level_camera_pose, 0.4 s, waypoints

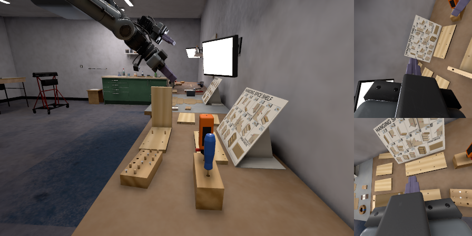R -16 44 746, 69 70 21, -1 29 -96, 0. L -27 -128 1000, 76 49 -43, -58 81 -9, 0. Base. Camera 1227, 1 28 96, 100 -2 0
R496511437569570521499529404000 L493468500576549457442581491000 B500500500

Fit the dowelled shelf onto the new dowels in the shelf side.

B574590490
